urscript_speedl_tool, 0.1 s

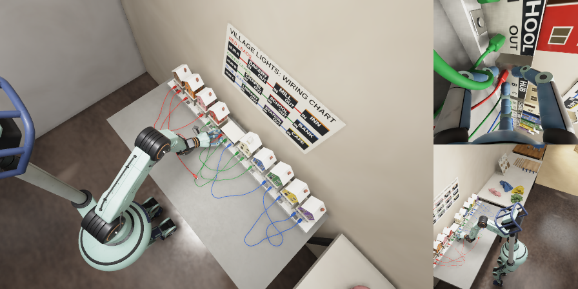R 75 1186 506, 82 36 43, 51 -80 -30, 27, tips 0 -23 146, 18 10 146, -18 11 146. Base. Camera 1247, 5 93 35, 100 -5 0

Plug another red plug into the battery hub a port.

speedl(in_tool([0.018, -0.001, -0.082, 0.00, 0.00, 0.00]), a=5)
rq_move(187)
set_thumb([0.000, 0.000, 0.000])
set_index([-0.013, -0.011, 0.002])
set_middle([0.011, -0.007, 0.006])
set_base([0.000, 0.000, 0.00])
